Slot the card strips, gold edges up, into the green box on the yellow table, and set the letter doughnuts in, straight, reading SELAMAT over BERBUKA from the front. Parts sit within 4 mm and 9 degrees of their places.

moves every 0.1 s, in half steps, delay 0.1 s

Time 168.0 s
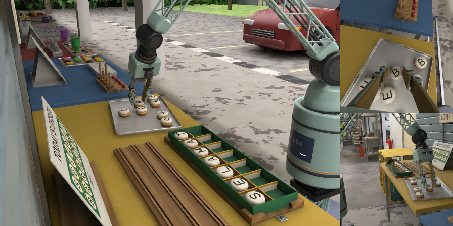C521 R463619614480591537588500547047e560454581

R500484500
R501468498
R504450493
R507444485
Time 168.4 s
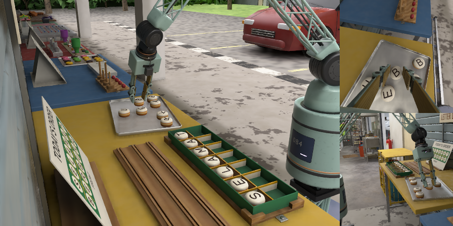C521 R464614614480590537588500547047e562453581

R522450463500496500500
R535468438501492498500
R548486417501492498500
R553494408501490498500
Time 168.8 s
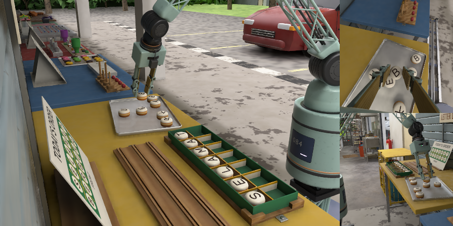C521 R469605603478590537586501551047e570445577

R556500405498490499500
R556500403498490499500
R557502401498488496500
R556502403498488496500
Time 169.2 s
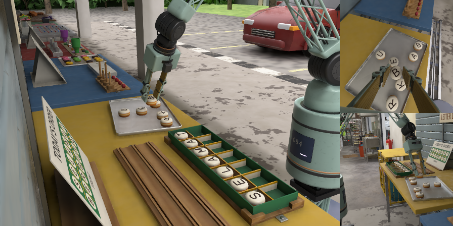C521 R482604583474590536582501557047e579440566

R556502405497490497500
R557502401497490497500
R557500401498490496500
R556502403498490496500
